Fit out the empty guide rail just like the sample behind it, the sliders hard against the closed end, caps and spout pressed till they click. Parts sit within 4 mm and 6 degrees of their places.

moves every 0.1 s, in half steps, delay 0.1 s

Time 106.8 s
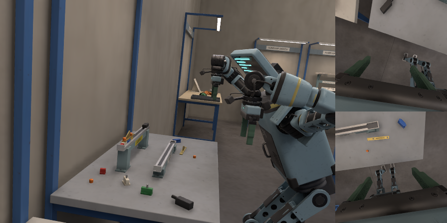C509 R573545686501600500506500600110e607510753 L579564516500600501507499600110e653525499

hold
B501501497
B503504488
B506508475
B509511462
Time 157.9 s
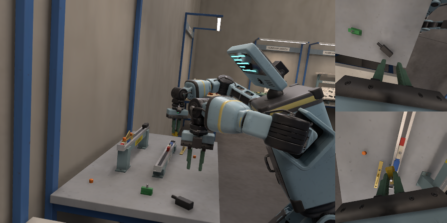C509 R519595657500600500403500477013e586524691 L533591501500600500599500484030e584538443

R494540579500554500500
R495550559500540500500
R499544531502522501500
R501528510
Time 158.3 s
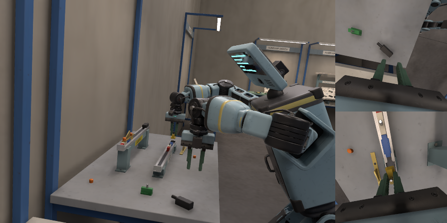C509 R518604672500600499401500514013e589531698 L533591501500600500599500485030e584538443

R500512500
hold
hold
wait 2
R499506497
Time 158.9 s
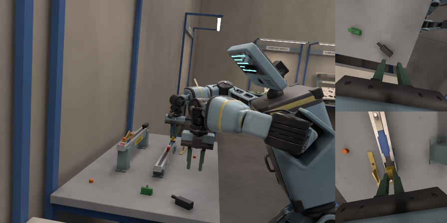C509 R518607673500600500401500514013e589532698 L533591501500600500599500484030e584538443

R498512496
R499516497
R500518500
R500516500
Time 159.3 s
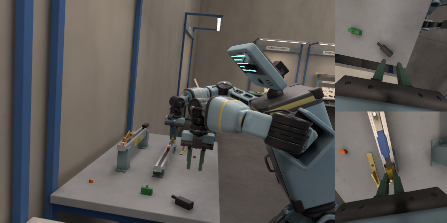C509 R518609672500600500401500514013e588533698 L533591501500600500599500484030e584538443

R499512497
R497506479
R494502458
R491500440
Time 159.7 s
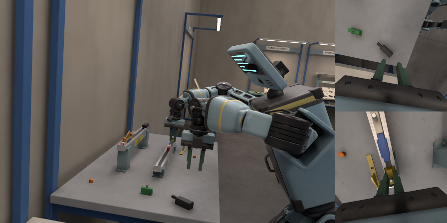C509 R518611669500600500401500514013e587534697 L533591501500600500599500484030e584538443

R489500429
R485502416e466490457
R484502407
R483500401
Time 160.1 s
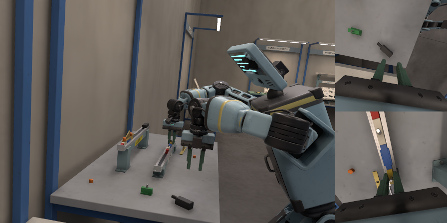C509 R515611653500600500401500514013e581533690 L533591501500600500599500484030e584538443

R483502401
R483502404
R483502404
R483502401
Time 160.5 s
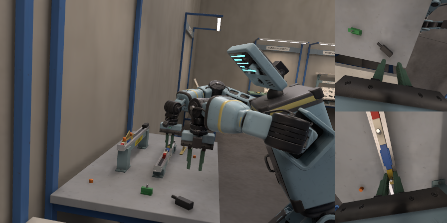C509 R512611632500600500401500514013e572533677 L533591501500600500599500484030e584538443

R483502401
R483502404
R483502404e475506420
R485502409
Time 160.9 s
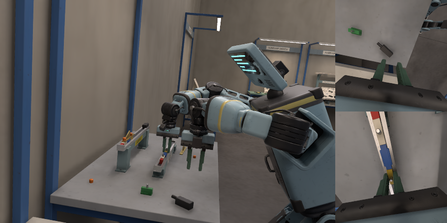C509 R509611611500600500401500514013e566535662 L533591501500600500599500484030e584538443

R486502418
R490502441
R493502462
R496502476
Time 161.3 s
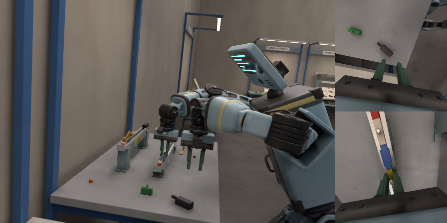C509 R507611595500600501401500514013e562537646 L533591501500600500599500484030e584538443

R496502481
R498502489
R498502492497500501500
hold
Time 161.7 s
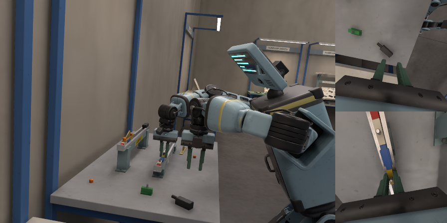C509 R506611593500600501401500515013e562538643 L533591502500600500599500484030e584538443

hold
R499502494497500501517
R499500497
hold
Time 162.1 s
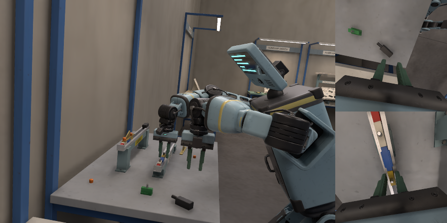C509 R506611592500600500401500514029e562538643 L533591501500600500599500485030e584538443

R498498506
hold
hold
hold
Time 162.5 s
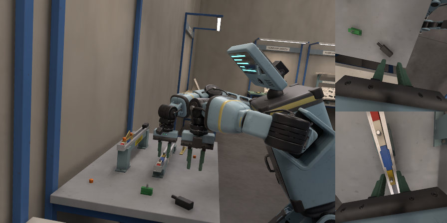C509 R506611593500600500401500515030e562538643 L533591501500600500599500485030e584538443

R500476500500500500493
R503452507
R513444535
R525454568500502500500
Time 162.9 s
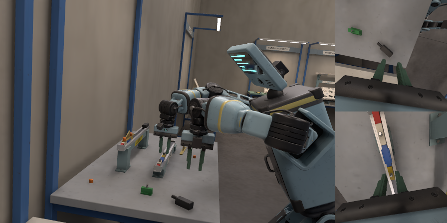C509 R507605594500600500401500515023e562535644 L533591501500600500599500484030e584538443

R534476595
R540502609
R542512612501502498500
R545512612e547486594
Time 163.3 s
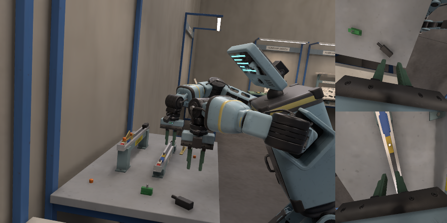C509 R514601615500600500401500516023e568528663 L533591501500600500599500484030e584538443

R545512612500502500500
R544514614500502500500
R542514612501502498500
R541512610501502498500
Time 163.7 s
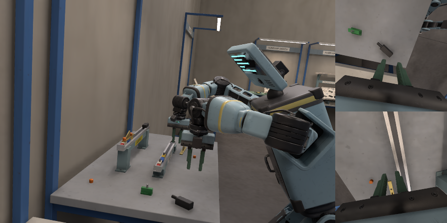C509 R523604639499600500402499517023e579526684 L533591501500600500599500484030e584538443

R542512612
R543514611500502500500e571528574
R542516605500504500500e568532565
R534518591
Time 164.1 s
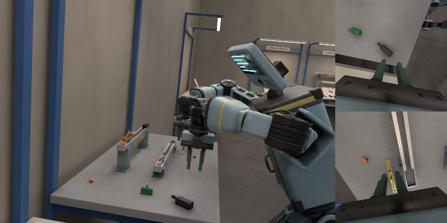C509 R532607663499600500402500519023e593530701 L533591501500600500599500484030e584539443

R519520555501502498500
R509526520
R501516503
hold
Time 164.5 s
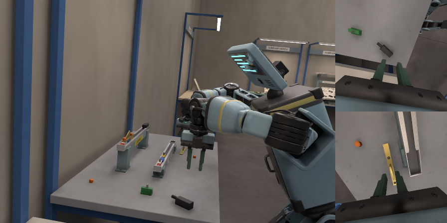C509 R535612673500600500402500520023e601535708 L533591501500600500599500485030e584538443

hold
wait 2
R500524500e498518503
R499546502e496538507
R501554503e495532504
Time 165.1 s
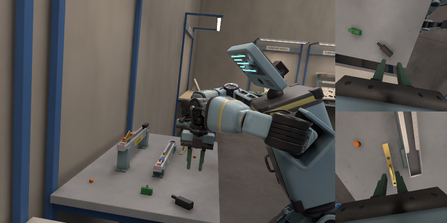C509 R535613673500600500402500520023e601536708 L533591501500600500599500484030e584538443

R500546500
R500528500
hold
R500500500
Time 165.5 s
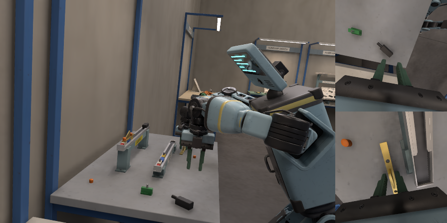C509 R535623674500600500402500520023e599542708 L533591501500600500599500484030e584539443

hold
R501500498500500500477
hold
R500500500
hold
